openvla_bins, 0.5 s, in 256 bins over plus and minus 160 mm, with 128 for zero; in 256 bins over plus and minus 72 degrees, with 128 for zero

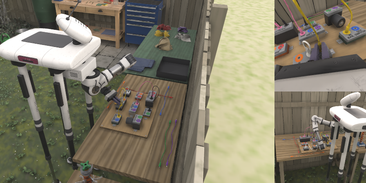R -144 94 1803, 77 62 -14, -51 47 -72, 11. Base. Camera 1984, 4 -82 -57

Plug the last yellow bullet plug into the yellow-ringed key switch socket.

128 128 128 128 128 128 59 128 128 128
